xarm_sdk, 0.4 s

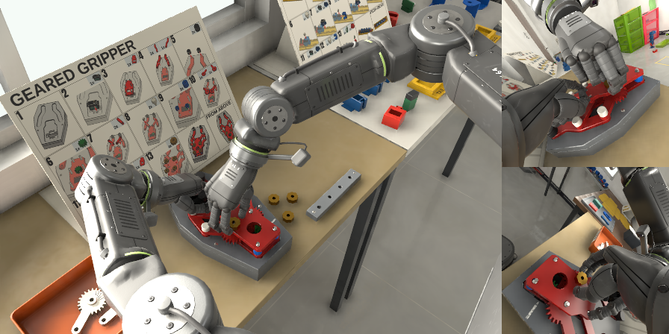R 496 -51 77, 0 -3 -100, 8 100 -3, 26, tips 13 20 104, 20 59 105, 5 58 105, -8 34 55, -18 33 48. L 557 -41 54, -32 -17 -93, 14 96 -22, 0, tips 27 -65 79, 24 -92 102, 4 -33 54, -8 -31 50, -19 -31 46. Base. Camera 199 316 701, 40 -56 -72, -80 -59 1
right.set_servo_cartesian([496.0, -51.3, 76.9, -178.5, 0.3, 175.3])
right.set_gripper_position(273)
right.move_thumb(12.7, 20.0, 104.2)
right.move_index(19.9, 58.5, 104.9)
right.move_middle(5.1, 58.5, 105.0)
right.move_ring(-8.2, 33.9, 55.4)
right.move_little(-18.1, 32.7, 48.4)
left.set_servo_cartesian([557.4, -40.6, 53.6, -166.6, -16.5, 168.0])
left.set_gripper_position(0)
left.move_thumb(27.1, -65.3, 79.5)
left.move_index(24.2, -91.6, 102.3)
left.move_middle(4.3, -33.5, 53.8)
left.move_ring(-8.3, -31.2, 49.5)
left.move_little(-18.6, -31.3, 45.8)
base.move(0.0, 0.0, 0.0)

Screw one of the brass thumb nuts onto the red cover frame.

right.set_servo_cartesian([495.7, -49.5, 76.4, -179.9, -0.1, 228.0])
right.set_gripper_position(269)
right.move_thumb(12.8, 19.9, 104.3)
right.move_index(19.9, 58.4, 104.9)
right.move_middle(5.1, 58.3, 105.0)
right.move_ring(-8.2, 33.9, 55.5)
right.move_little(-18.1, 32.7, 50.4)
left.set_servo_cartesian([558.2, -38.8, 49.3, -167.7, -16.4, 168.3])
left.move_thumb(27.0, -65.2, 79.4)
left.move_index(22.1, -83.0, 104.6)
left.move_middle(4.2, -33.5, 53.7)
left.move_ring(-8.4, -31.6, 48.8)
left.move_little(-18.0, -31.1, 46.1)
base.move(0.1, -0.1, 0.0)
